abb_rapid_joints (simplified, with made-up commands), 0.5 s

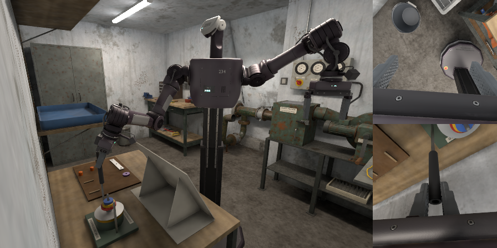R joints 25 20 13 83 -47 -101 102, 557 -462 1059, 10 -41 -91, 97 25 0, 17. L joints 142 49 -141 89 -84 32 117, 500 376 1266, 0 0 -100, 0 -100 0, 110. Torso joints 901. Base. Camera 1223 -33 1410, -96 -11 -25, -12 99 0
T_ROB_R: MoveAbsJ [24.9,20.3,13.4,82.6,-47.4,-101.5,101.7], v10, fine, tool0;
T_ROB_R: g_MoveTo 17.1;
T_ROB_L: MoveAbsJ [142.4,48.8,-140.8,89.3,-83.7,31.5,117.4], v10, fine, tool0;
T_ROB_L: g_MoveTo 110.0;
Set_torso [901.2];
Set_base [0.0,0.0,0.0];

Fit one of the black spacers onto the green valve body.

T_ROB_R: MoveAbsJ [22.3,24.0,7.7,78.8,-44.5,-93.9,104.8], v100, fine, tool0;
T_ROB_R: g_MoveTo 0.1;
T_ROB_L: MoveAbsJ [142.3,48.8,-140.8,89.3,-83.7,31.5,117.4], v10, fine, tool0;
Set_base [-0.1,0.0,0.0];
